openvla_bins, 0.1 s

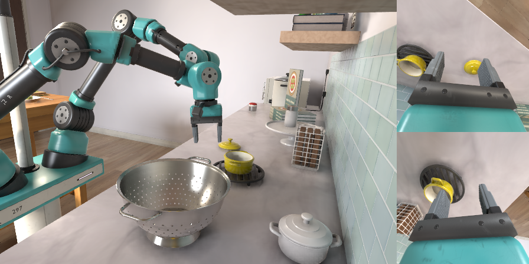R 29 18 804, 6 98 21, -99 4 10, 62. L 6 -92 1044, -15 97 22, 8 -21 97, 71. Camera 377, 5 -96 -28

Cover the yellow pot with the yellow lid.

115 123 113 128 130 130 207 142 138 137 128 112 130 176
